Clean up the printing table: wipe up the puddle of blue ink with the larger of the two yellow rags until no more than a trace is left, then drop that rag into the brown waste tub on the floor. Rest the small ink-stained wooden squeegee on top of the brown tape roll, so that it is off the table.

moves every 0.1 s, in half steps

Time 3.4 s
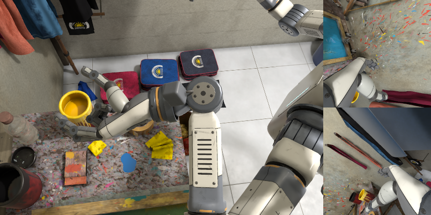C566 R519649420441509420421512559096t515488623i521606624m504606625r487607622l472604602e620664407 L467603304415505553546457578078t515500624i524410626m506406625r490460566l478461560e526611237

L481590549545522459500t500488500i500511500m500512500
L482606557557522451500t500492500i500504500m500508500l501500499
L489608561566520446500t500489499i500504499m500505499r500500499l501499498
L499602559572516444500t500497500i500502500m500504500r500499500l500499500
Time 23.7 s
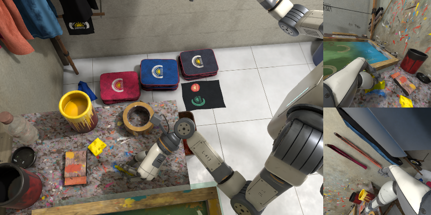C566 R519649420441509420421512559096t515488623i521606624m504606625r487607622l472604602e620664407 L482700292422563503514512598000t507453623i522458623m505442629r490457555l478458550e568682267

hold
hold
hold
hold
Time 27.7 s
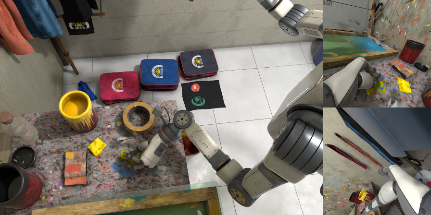C566 R519649420441509420421512559096t515488623i521606624m504606625r487607622l472604602e620664407 L483713303422563503514512598000t507453623i522458623m505442629r490457555l478458550e568684276

L499518490
L499518492
L499516492
L497510492
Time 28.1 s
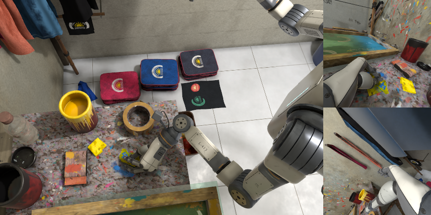C566 R519649420441509420421512559096t515488623i521606624m504606625r487607622l472604602e620664407 L483716301422563503514512598000t507454623i522458623m505442629r490457555l478458550e568684275

L498504494
L502504495t510481493i498505498m500519490
L505504496t510478490i497506497m499521489
L507502502t510475487i497508495m497523487
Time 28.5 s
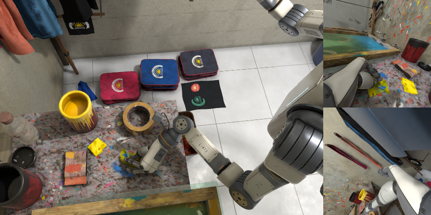C566 R519649420441509420421512559096t515488623i521606624m504606625r487607622l472604602e620664407 L483717300422563503514512598000t506453622i519457623m511443629r490457555l478458550e568684274

L507500508t509481492i499506497m494519490
L501502510
L495502510t512479491i499503499m495521489
L489502506t513476489i499503498m496523487
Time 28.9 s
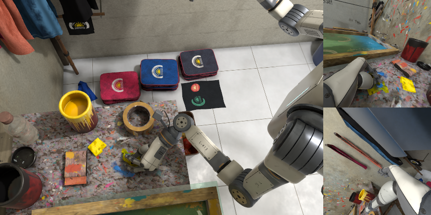C566 R519649420441509420421512559096t515488623i521606624m504606625r487607622l472604602e620664407 L483717302422563503514512598000t506452622i521463620m510442629r490457555l478458550e568684276

L487502500t513472486i498504498m495525486
L491502492t511479491i499501499m494521488
L497498491t511485495i501499501m496519491
L499484492t511481492i500502499m495521489
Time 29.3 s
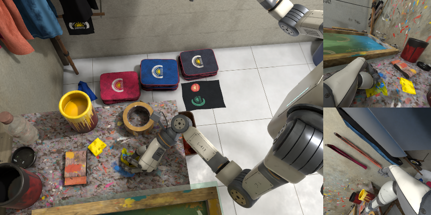C566 R519649420441509420421512559096t515488623i521606624m504606625r487607622l472604602e620664407 L482716300422563503514512598000t506452622i520462621m511442629r490457555l478458550e567684275

L499466496t510482493i500502499m494520490e494498489
L497446499500498500500t510487495i500499500m495518491e491498492
L495436498500496500500i500498501e488500502
L483456489500486500500e482502517
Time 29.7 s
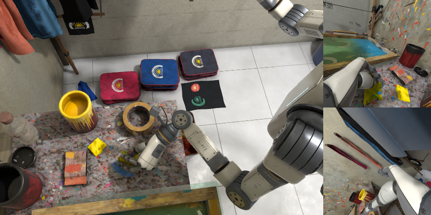C566 R519649420441509420421512559096t515488623i521606624m504606625r487607622l472604602e620664407 L481705299422563501511512599000t506452622i521460621m509442629r490457555l478458550e566684274

L476490479500480500500t511483494i499501500m496520490e477502525
L480512473500484500500t511484494m496519490e486500509
L492522469t511486495i500501499m495518491
L498526469
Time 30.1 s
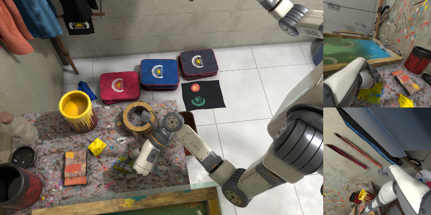C566 R519649420441509420421512559096t515488623i521606624m504606625r487607622l472604602e620664407 L478707294423563494502512599000t506452622i520460622m511442629r490457555l478458550e563684276

L500526475
L500524481
L501524485
L500522487
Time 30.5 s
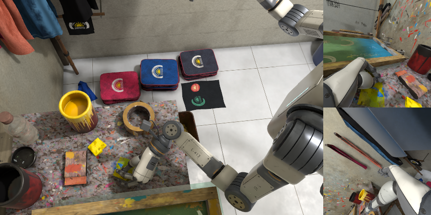C566 R519649420441509420421512559096t515488623i521606624m504606625r487607622l472604602e620664407 L478713289423563494502512599000t508451622i521461621m504441630r490457555l478458550e565684273

L501520489
L499518490
L499518492
L498512494
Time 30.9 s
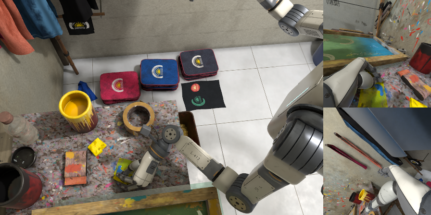C566 R519649420441509420421512559096t515488623i521606624m504606625r487607622l472604602e620664407 L478716287422563494502512599000t509451622i521460621m504442629r490457555l478458550e565683272

L500506494t508486495i500501500m501519491
L502506493t508482492i499503499m501521489
L506506494t509479490i498505498m501523488
L509506501t509475487i497507496m501524486
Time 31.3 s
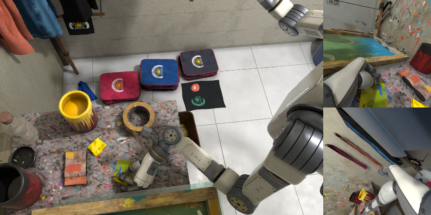C566 R519649420441509420421512559096t515488623i521606624m504606625r487607622l472604602e620664407 L478716286422563494502512599000t510450622i522460622m505442629r490457555l478458550e566683271

L507506508t509472485i496509495m499526485
L499504511t509470482i496510494m498528483
L495504510i496510494
L489502506
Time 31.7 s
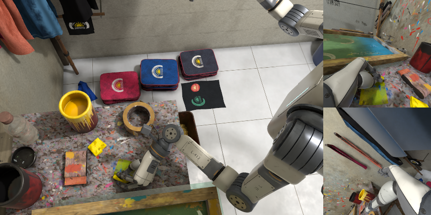C566 R519649420441509420421512559096t515488623i521606624m504606625r487607622l472604602e620664407 L478717288423563494502512599000t511450622i521461621m507441629r490457555l478458550e566684273

L489502499
L493502492
L498502488
L504502488
